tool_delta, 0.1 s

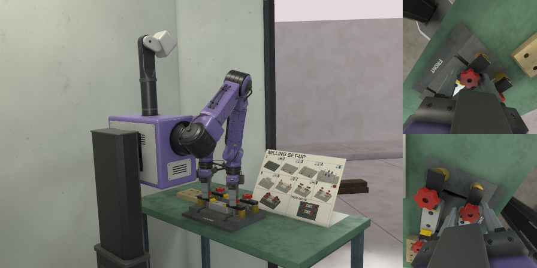R 122 515 1595, 0 100 0, -24 0 -97, 56. L 5 515 1719, 0 100 0, 25 0 97, 56. Base. Camera 613, -1 13 99, 100 4 0

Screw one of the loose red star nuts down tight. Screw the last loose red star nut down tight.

R500500500500500501500 L500500500500500501500 B500500500
